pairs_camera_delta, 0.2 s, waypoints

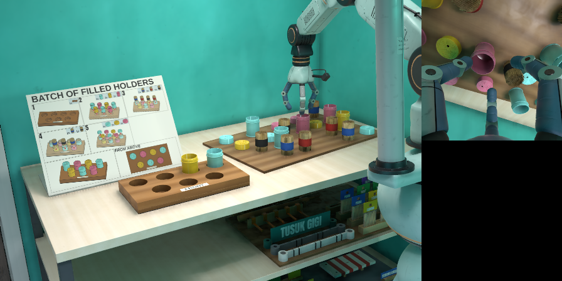R 313 -116 1805, 5 94 33, -89 19 -41, 66, tips 0 -41 147, 35 20 147, -36 21 147. Base. Camera 602, -5 -94 -33

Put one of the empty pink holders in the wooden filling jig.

position x=+13 y=+4 z=+15 rotation rx=+0.3 ry=+0.1 rz=-0.1 grip=+1 thumb thumb_x=+0 thumb_y=-1 thumb_z=+0 index index_x=+0 index_y=+0 index_z=+0 middle middle_x=+0 middle_y=-1 middle_z=+0 | base forward=+0 left=+0 turn_left=+0.0
